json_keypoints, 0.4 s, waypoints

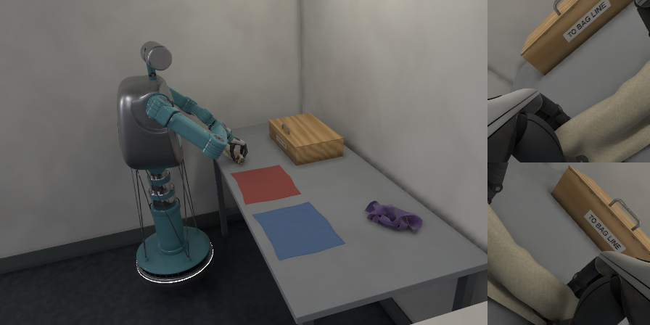R 445 -87 19, -1 0 -100, 98 17 -1, 21, tips 16 18 124, 21 53 126, 5 54 124. L 414 98 26, -1 -1 -100, -98 -17 1, 28, tips 15 -21 123, 21 -63 125, 5 -65 125. Base. Camera 26 -2023 963, 20 87 -44, 96 -26 -8
{"right": {"points": [446.0, -87.8, 138.8, 424.5, -90.9, 19.0, 465.0, -83.8, 18.6], "thumb": [16.2, 17.6, 124.1], "index": [21.3, 53.3, 126.2], "middle": [4.6, 54.0, 123.9]}, "left": {"points": [415.5, 99.4, 145.8, 390.8, 94.2, 26.1, 437.7, 102.5, 25.6], "thumb": [14.8, -21.3, 123.0], "index": [21.0, -63.2, 125.0], "middle": [4.6, -64.7, 124.6]}, "base": [0.0, 0.0, 0.000]}

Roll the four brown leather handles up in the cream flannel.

{"right": {"points": [446.4, -88.0, 136.1, 433.3, -89.9, 16.3, 456.9, -85.7, 16.0], "thumb": [16.2, 33.5, 122.2], "index": [20.3, 39.3, 121.2], "middle": [4.6, 49.8, 124.0]}, "left": {"points": [414.1, 100.1, 135.9, 397.0, 97.2, 16.0, 429.3, 102.8, 15.7], "thumb": [15.7, -26.3, 123.0], "index": [20.9, -60.1, 124.3], "middle": [4.6, -62.8, 124.1]}, "base": [0.1, 0.0, 0.000]}
